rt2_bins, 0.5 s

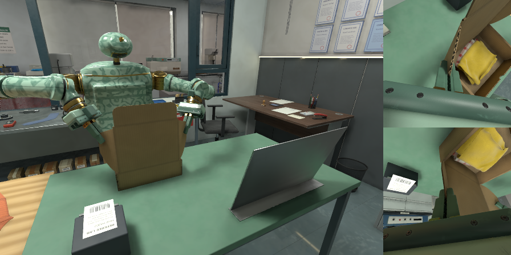R 585 -133 206, 37 46 -81, -79 61 -1, 2. L 591 179 189, 40 -52 -75, -80 -60 -1, 2. Base. Camera 1273 -129 475, -84 42 -34, 45 90 1

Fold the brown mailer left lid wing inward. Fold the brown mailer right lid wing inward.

0 114 140 126 131 123 57 255 114 117 126 125 122 201 254 128 128 128
